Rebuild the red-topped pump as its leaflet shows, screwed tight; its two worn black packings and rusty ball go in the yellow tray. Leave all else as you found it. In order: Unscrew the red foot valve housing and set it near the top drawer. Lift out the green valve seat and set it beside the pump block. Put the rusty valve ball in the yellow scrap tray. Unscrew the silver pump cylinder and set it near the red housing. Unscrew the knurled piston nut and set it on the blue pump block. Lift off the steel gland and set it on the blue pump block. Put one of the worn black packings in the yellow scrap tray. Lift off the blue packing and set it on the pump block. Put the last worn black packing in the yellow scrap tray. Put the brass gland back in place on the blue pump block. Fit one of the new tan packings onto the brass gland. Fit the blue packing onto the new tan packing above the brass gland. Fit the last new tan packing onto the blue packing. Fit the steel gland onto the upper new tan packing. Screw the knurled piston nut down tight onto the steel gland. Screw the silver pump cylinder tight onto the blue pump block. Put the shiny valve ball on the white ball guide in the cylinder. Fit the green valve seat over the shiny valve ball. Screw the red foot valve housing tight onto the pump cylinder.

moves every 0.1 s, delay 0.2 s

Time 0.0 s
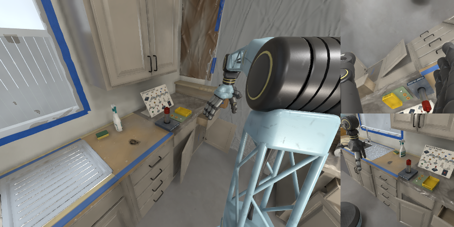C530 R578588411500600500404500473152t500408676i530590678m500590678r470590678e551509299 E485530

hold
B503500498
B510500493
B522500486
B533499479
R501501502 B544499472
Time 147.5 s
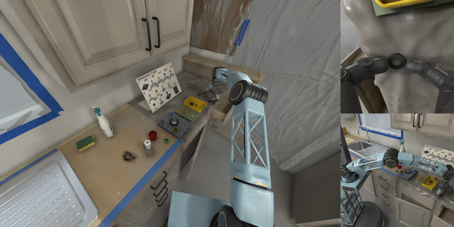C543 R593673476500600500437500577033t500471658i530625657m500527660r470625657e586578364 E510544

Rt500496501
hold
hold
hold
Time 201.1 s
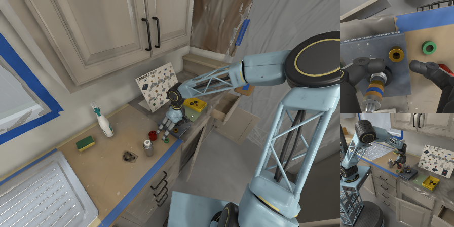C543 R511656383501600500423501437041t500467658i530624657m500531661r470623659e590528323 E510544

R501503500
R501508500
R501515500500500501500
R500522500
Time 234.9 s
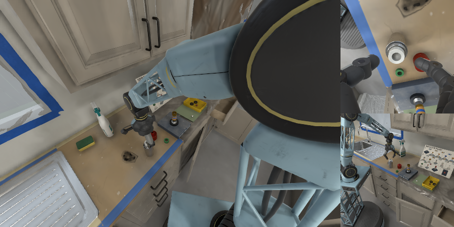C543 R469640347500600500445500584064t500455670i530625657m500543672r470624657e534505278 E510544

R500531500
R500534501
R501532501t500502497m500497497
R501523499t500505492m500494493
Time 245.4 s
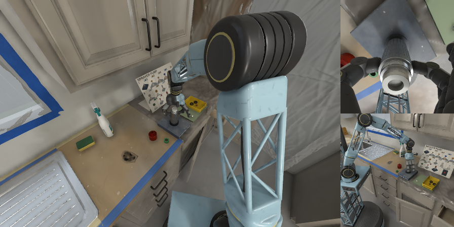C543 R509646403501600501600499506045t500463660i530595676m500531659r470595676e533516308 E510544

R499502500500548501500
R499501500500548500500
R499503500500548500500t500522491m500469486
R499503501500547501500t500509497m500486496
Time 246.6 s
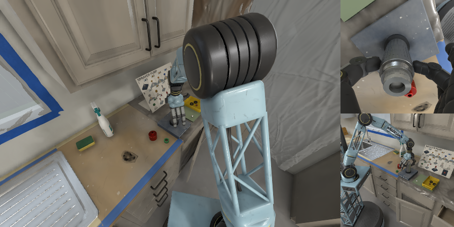C543 R509646403500600500534500406054t500458665i530596676m500536662r470596676e524517305 E510544

Rt500501499i500516489m500502503r500518488
R500500500500493500500t500501498i500514489m500499499r500513490
R500500500500476500500t500502497i500511491r500509493
R501500500500461500500i500507494
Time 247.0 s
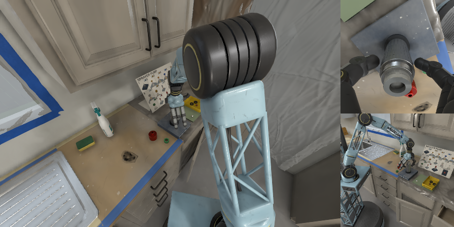C543 R508646403500600500536500407063t500455669i530617663m500541670r470619662e524517305 E510544

R501499500500454500500i500504497r500503498
R501499500500452501500r500501499
R500499500500452501500
R501500500501452501500
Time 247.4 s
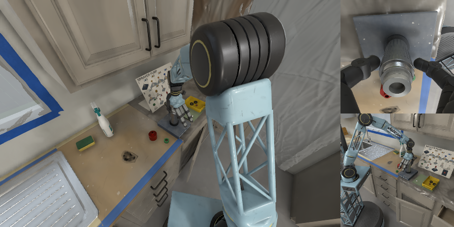C543 R509646403500600500582499442060t500457667i530625657m500541669r470625657e529517307 E510544

R500500500501452500500r500503497
R500500500500452500500
R500500500500453500500
R501500500500453501500
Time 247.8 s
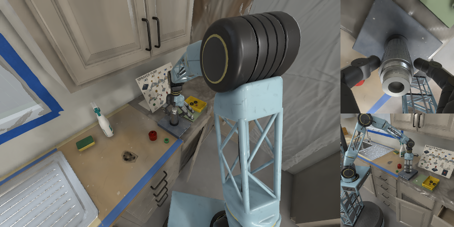C543 R509646403500600500600500506060t500458666i530625657m500541669r470621660e534516308 E510544

R501499500500452501500
R500499500500452500500
R500500501500453500500
R500500500500453500500r500504496
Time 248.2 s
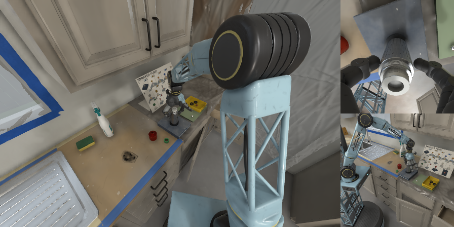C543 R509646403500600500575500567060t500457667i530625657m500541669r470622660e539516310 E510544

R501500500500452501500
R500500500500452501500
R500500500500453500500
R500500500500453500500r500505496
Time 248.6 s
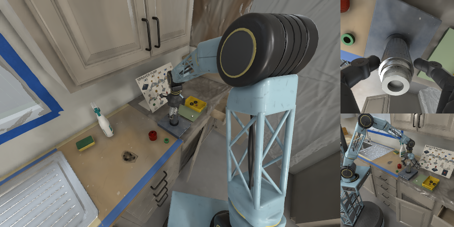C543 R509646403500600500517500598060t500457667i530625657m500541669r470622660e544516312 E510544

R500500500500452500500
R500499500500452500500r500503497
R500499500500451500500
R499500500500451501500r500499501
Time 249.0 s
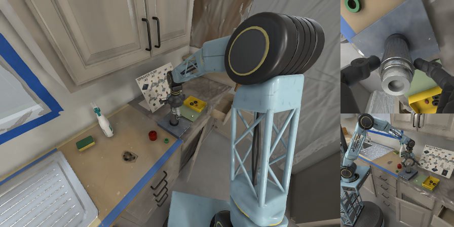C543 R509646403500600500453500588060t500457667i530625657m500541669r470625656e549517314 E510544

R500500500500450501500
R500500499500450500500
R500500499500450500500
R500500500500451500500
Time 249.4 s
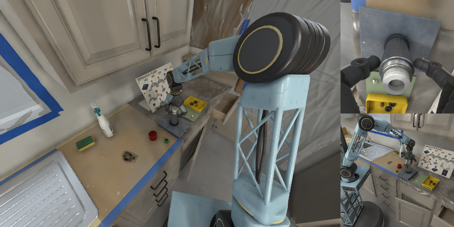C544 R508646403500600500407500537060t500457667i530625657m500541669r470625657e555518316 E510544

R501500500500451501500
R500500500500451501500
R500500499500450500500
R500500500501450500500e520507508
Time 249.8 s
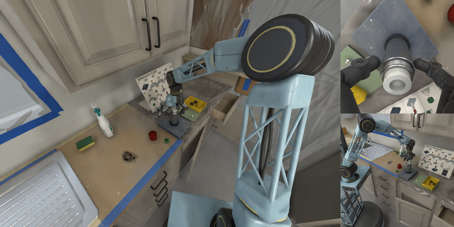C543 R508646403500600500405500470060t500457667i530625657m500541669r470624657e561519318 E510544

R500499500501450500500
R501499500500451500500
R500500500500451500500
R500500500500450500500
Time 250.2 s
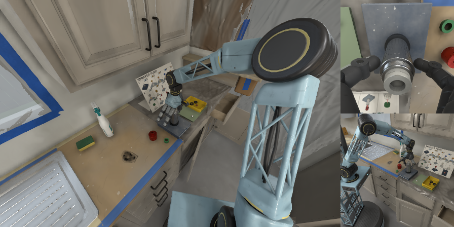C543 R508646403500600500447500415060t500457667i530625657m500541669r470624657e569522321 E510544

R501500499500449500500
R501500500500449501500t500502497m500498497
R500501500500451501500t500505493m500495493
R501500500500457500500m500495492
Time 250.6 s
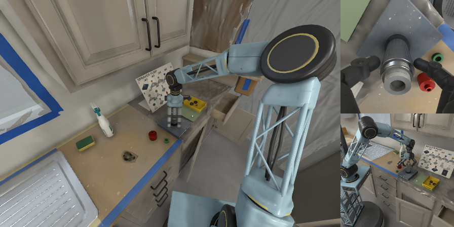C543 R509646403500600500514500401059t500458666i530625657m500540669r470624657e577526325 E510544

R500500500500473500500t500503495m500496494
Rt500501499m500496497
Rt500502505i500498501m500492499r500499501
Rt500513502i500493506m500478493r500495504
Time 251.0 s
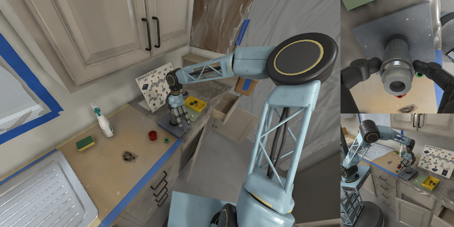C544 R509647403500600500553500415050t500462659i530625657m500535661r470624657e582529328 E510544

R500499500t500523496i500493506m500466484r500493506
R500500500500511500500t500525492i500492506m500464481r500492506
R500500500500529500500t500524489i500492506m500464478r500492506
R500500500499544499500t500524488i500492506m500464479r500492506
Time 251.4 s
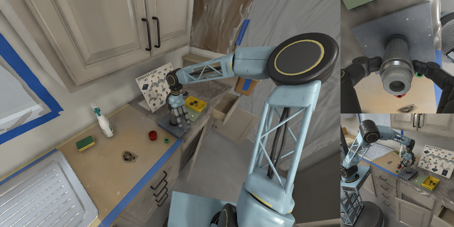C544 R509646403499600500549501413045t500464663i530617663m500533661r470618663e582529327 E510544

R500500500499550499500i500492505r500492505
R500500500499551500500i500492505r500492505
R500499500500551500500t500523489i500492505r500492505
R500500500499550500500i500492505r500492505
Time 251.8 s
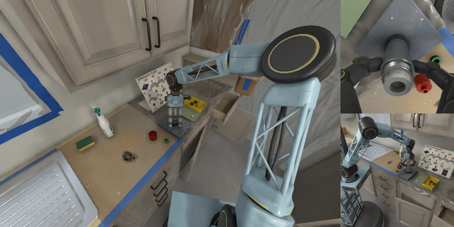C544 R509647403500600500486500401045t500465662i530607670m500533661r470608670e574524323 E510544

R500500500499550500500i500492504r500492504
R500500501499550500500
R500500501500550500500
R500500501500549500500i500497501m500464480r500496502
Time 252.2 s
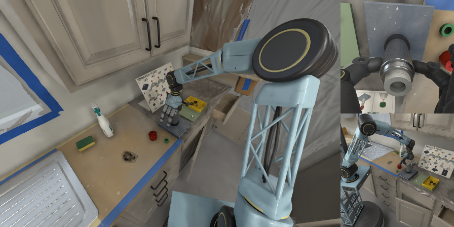C543 R509647403500600500425500433045t500465662i530598675m500533661r470598675e565521320 E510544

R500499501499549500500
R500500501499550500500
R500500501499550500500
R500500501500550500500
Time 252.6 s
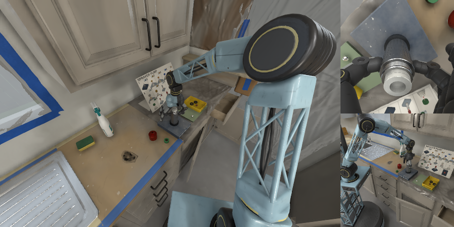C543 R508647403500600500400500496045t500465662i530595676m500533661r470595676e558518317 E510544

R501500501500550500500
R501500501500550500500
R501500501499550500500
R501500501499549500500m500465481
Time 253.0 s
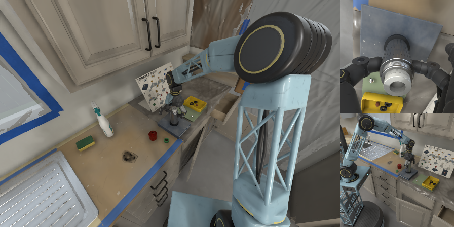C543 R508647403500600500421500562045t500464662i530595676m500533661r470594677e552517314 E510544

R501500501500549500500
R502500501500548500500
R502500501500548500500
R502500501500548500500
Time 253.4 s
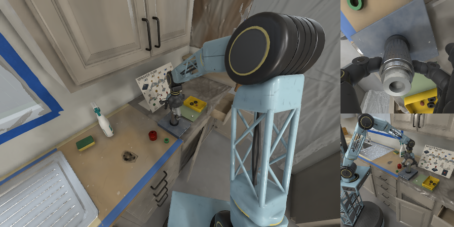C543 R508647403500600500478500597045t500464662i530595676m500533660r470594677e546516313 E510544

R502500500500548500500
R502500500500547500500t500524488m500466482
R502500500499547500500
R502500500499548500500
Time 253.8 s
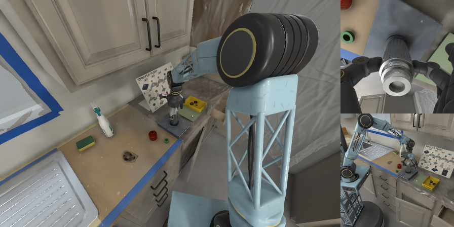C544 R508647403500600500543500590045t500464662i530595676m500532660r470594677e541516311 E510544

R502500500499548500500
R501500500500548499500
R501500500500548499500
R501500499500548500500
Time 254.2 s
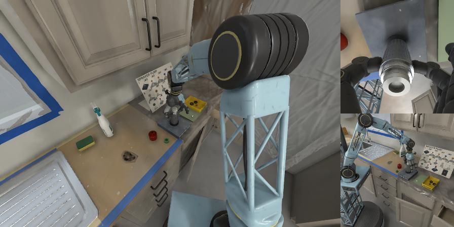C543 R509647403500600500590500544045t500464662i530595676m500532660r470594677e536516309 E510544

R501500499500547500500
R501500500500547500500
R501500500499548500500e490501498
R501500500500548500500
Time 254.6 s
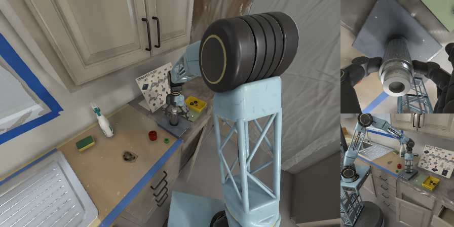C543 R509647403500600500598500480045t500464661i530595676m500532660r470594677e531516307 E510544

R501500500500548500500m500466484
R500500500500547499500t500514494m500480493
R500501500499547500500t500501500m500497500
R500501500500539500500t500499501m500499500
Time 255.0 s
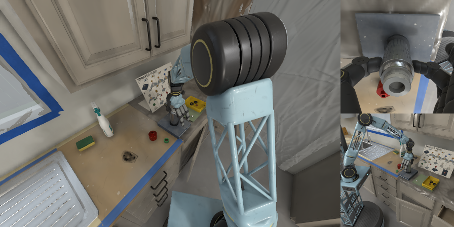C543 R509647403500600500564500423045t500464661i530595676m500533660r470594677e526517306 E510544

R500501500500522500500m500499500
Rt500500501m500499500
R500501500t500500502m500499500
Rt500494508m500503503
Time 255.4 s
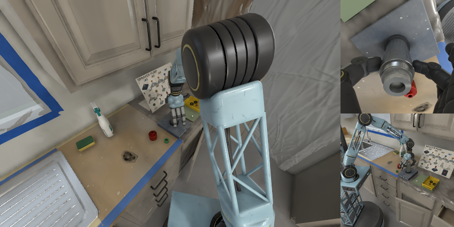C543 R509647403500600500533500406049t500462663i530595676m500535661r470594677e523517305 E510544

Rt500492508i500514493m500507510r500515492
Rt500495505i500517491m500508510r500522487
R500500500500496500500t500499500i500517490m500503505r500522486
R500500500500480500500t500500498i500516489m500499500r500515489
R500500500500463500500t500503495i500513490r500510492
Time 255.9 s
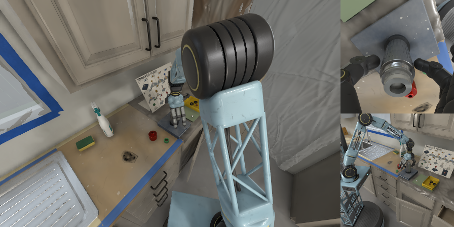C544 R509647403500600500534500406064t500455671i530608669m500543671r470611668e523517305 E510544

R501499500500454500500t500502497i500509493
R501499500500452501500m500499499
R500499500500452501500t500500499i500504496r500502498
R500500500500453500500i500503497
